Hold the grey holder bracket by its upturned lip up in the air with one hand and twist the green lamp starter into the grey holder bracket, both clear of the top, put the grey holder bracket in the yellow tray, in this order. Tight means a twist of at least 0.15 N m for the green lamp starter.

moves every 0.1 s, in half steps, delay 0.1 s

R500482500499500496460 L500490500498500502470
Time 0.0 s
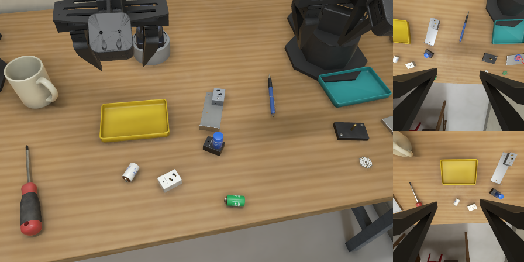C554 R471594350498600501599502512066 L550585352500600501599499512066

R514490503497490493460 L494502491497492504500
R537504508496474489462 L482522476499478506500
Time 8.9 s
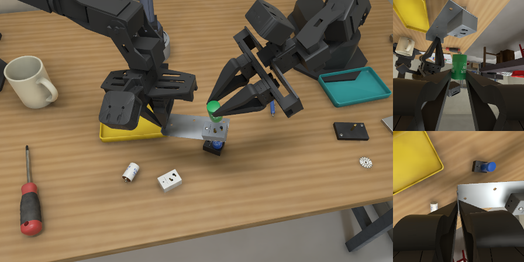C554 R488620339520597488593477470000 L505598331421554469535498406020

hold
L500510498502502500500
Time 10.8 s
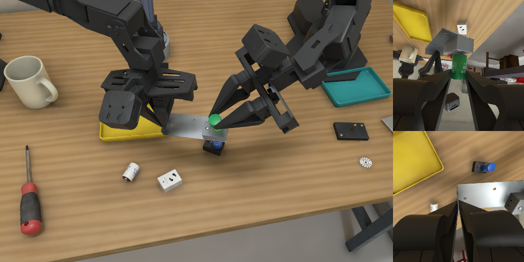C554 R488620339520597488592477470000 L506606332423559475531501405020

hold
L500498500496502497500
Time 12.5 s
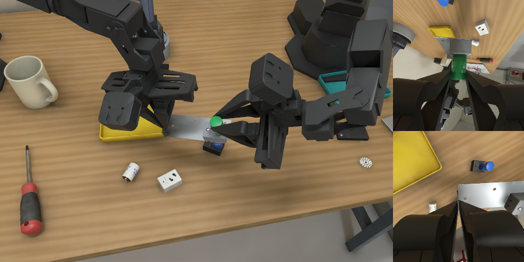C554 R488620339522597488592476469000 L507608332421554530475517405020

L500486498511548508500
L500486500511546508500
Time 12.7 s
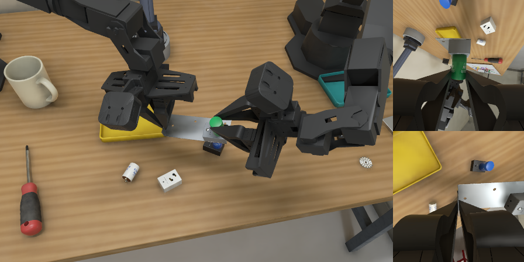C554 R488620339522597488592476469000 L507608332425552542463520409020

L498482502509538508500
L497476504505528507500
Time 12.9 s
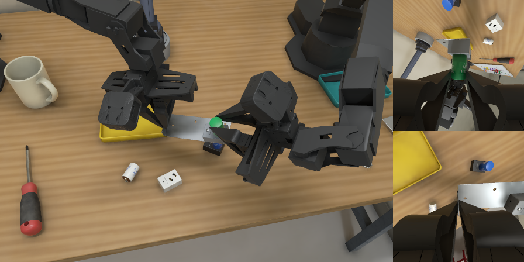C554 R488620339522597488592475468000 L507608332430548553452523415020

L495476503501518506500
hold
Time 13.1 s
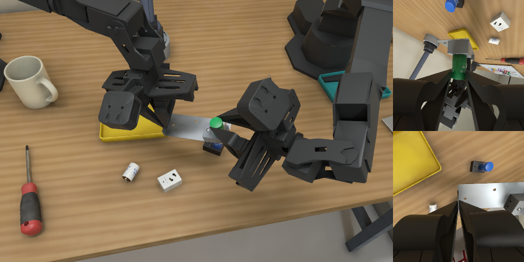C554 R488620339522597488592475468000 L507608332435546560445525421020

hold
hold
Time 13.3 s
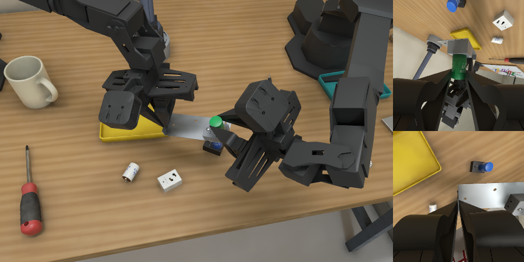C554 R488620339522597488592475468000 L507607332436546562442526422020

L496480501497502505520
hold
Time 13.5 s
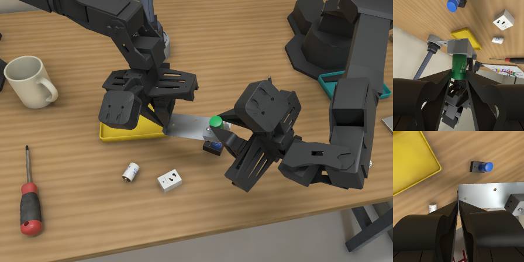C554 R488620339522597488592475468000 L507607332437545563442526423020

hold
L496482499
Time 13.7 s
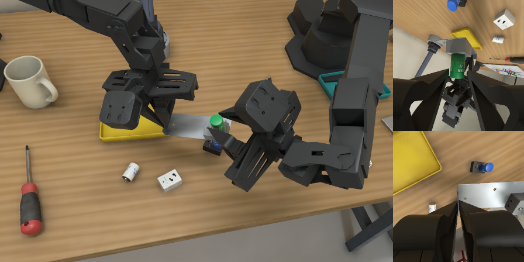C554 R488620339522597488592475470000 L507607332437545563442525423034

hold
hold
L502474490
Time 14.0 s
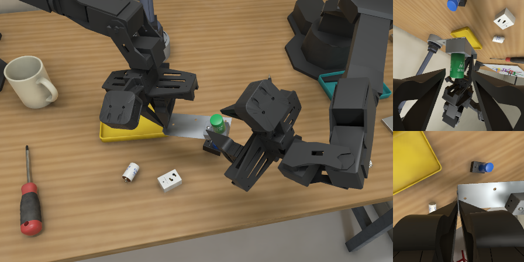C554 R488620339522597488592475470000 L507607332437545563442525423040

L513460476495498503500
L524444462493494503500
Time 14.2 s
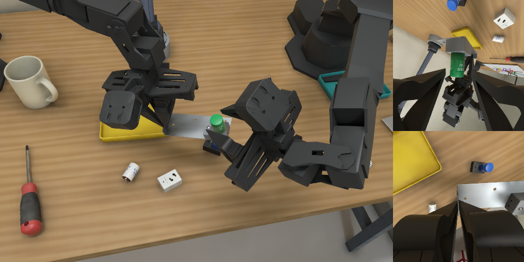C554 R488620339522597488592475470000 L507606332437545563441525423040

L535430448493490503500
R489458504493496493500 L535426450493490505500
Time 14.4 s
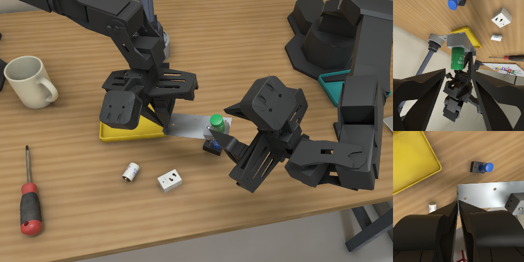C554 R488620339522597488592475470000 L508603329436546562443525422040

R466462518490490498500 L526428460493492505500
R438468536485482503500 L513440474493494505500
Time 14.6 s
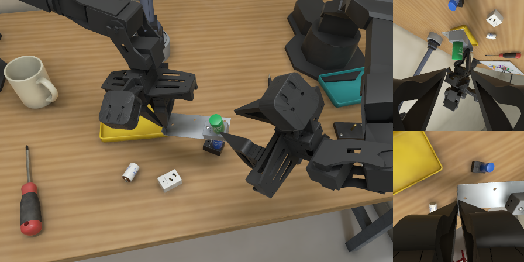C554 R487620339521597487592476470000 L512598325434546559445524420040

R416476554480474506500
R403488566480468510500
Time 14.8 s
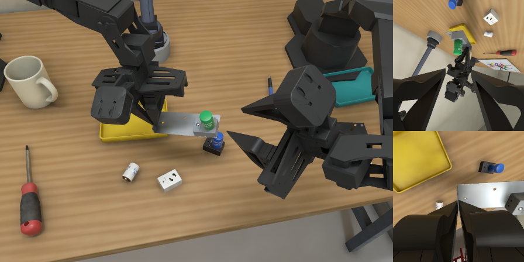C554 R482621342519597485594478475000 L513595323433547558447523419040

R398500571479464512500
R399512565481464514500 L500482500
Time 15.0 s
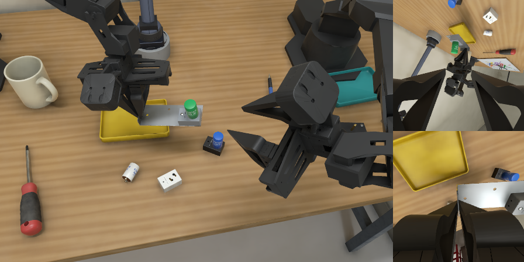C554 R474622348515597482597482485000 L513594323433547557447523419040

R405526558481466514500
R421540545483470513500
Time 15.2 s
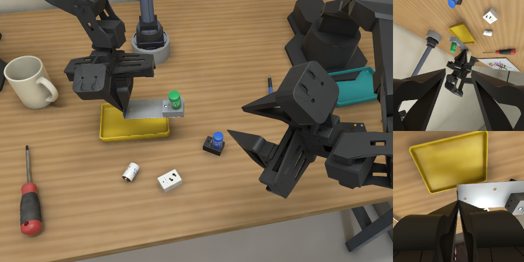C554 R465626353512597479599487496000 L513594323433547557447523419040

R443552531487474514500
R463550519490480510500
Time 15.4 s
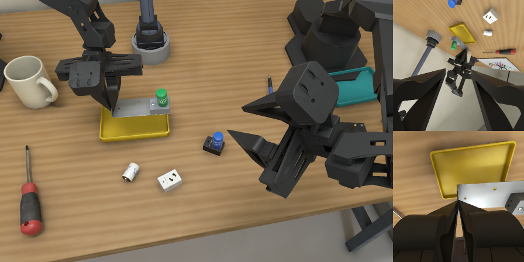C554 R459631357508597476600493504000 L513594323433547557447523419040

R482538509
R493526503
